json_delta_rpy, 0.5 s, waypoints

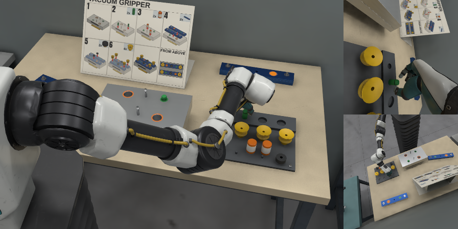R 523 -574 59, 27 -34 -90, 79 62 0, 16, tips 15 25 125, 15 69 125, 7 44 74, -10 40 66, -22 39 60. Base. Camera -467 -394 938, 73 5 -68, 6 -100 -1

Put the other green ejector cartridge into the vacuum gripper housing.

{"arm": {"position": {"x": -0.5, "y": -0.3, "z": -8.6}, "rotation": {"roll": 0.3, "pitch": -0.5, "yaw": 0.0}, "grip": 0.04, "thumb": {"thumb_x": 0.1, "thumb_y": 8.9, "thumb_z": 0.0}, "index": {"index_x": 0.1, "index_y": -7.4, "index_z": 0.1}, "middle": {"middle_x": 0.0, "middle_y": -0.5, "middle_z": -0.3}, "ring": {"ring_x": 0.0, "ring_y": 0.1, "ring_z": -0.2}, "little": {"little_x": 0.3, "little_y": -0.1, "little_z": 0.0}}, "base": {"forward": -0.1, "left": -0.1, "turn_left": 0.0}}
